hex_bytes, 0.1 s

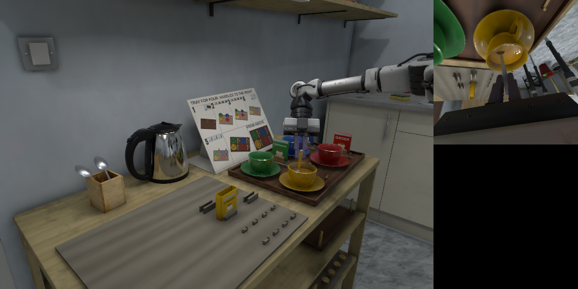R 266 339 835, -11 82 -57, 98 0 -20, 10. Base. Camera 461, 0 34 94, 100 1 0

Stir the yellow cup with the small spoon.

7A383D847800800800FFF800800800
